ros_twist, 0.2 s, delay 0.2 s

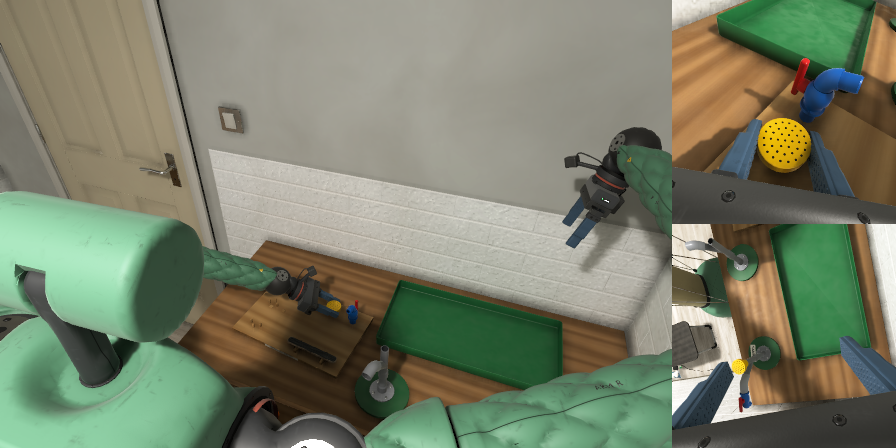R 784 -584 1247, -17 32 -93, 98 -6 -20, 110. L 787 -9 804, 22 -82 -53, -97 -25 0, 46. Camera -123 -344 1854, 76 27 -59, 32 -95 -2

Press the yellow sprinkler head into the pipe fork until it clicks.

right_twist: {linear: {x: 0.002, y: 0.001, z: -0.001}, angular: {x: 0.00, y: 0.00, z: 0.00}}
right_gripper: {position: 0.110}
left_twist: {linear: {x: -0.028, y: -0.007, z: 0.116}, angular: {x: 0.00, y: 0.01, z: -0.06}}
left_gripper: {position: 0.036}
